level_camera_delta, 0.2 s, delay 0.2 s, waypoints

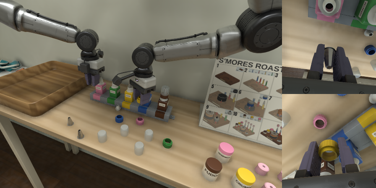R 20 315 500, 0 100 0, -61 0 79, 32. L -192 295 585, 0 100 0, 94 0 -35, 19. Base. Camera 422, 3 51 86, 100 -6 0

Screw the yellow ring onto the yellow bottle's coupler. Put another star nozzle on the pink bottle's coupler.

R457454547499392500496 L511485564500502500495 B500500499
